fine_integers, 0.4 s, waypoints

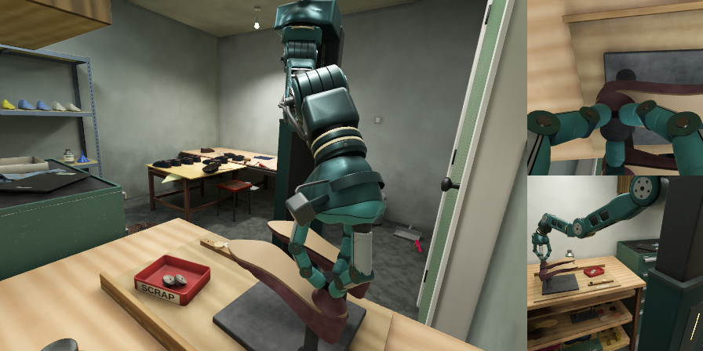R 657 249 172, 1 0 -100, -71 -70 -1, 19, tips 0 -13 151, 11 7 151, -24 14 151. Base. Camera 949 278 373, -89 -40 -24, -42 91 5
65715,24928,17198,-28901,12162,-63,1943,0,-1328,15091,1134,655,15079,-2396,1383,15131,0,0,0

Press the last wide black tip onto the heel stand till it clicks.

65612,24854,14837,-28964,12183,-33,397,-50,466,14070,-1391,-760,13354,402,-215,13606,-6,0,-5
